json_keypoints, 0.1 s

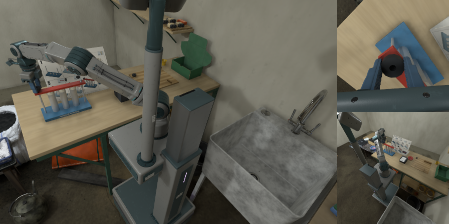R 594 412 198, 1 0 -100, 80 -60 1, 34. Base. Camera -500 478 866, 54 -54 -65, -63 -77 11
{"arm": {"points": [593.5, 411.7, 317.8, 572.8, 428.1, 197.6, 616.1, 395.6, 197.9]}, "base": [0.0, 0.0, 0.000]}

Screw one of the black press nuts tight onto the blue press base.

{"arm": {"points": [593.8, 412.0, 316.6, 575.2, 426.8, 196.5, 614.1, 397.4, 196.7]}}
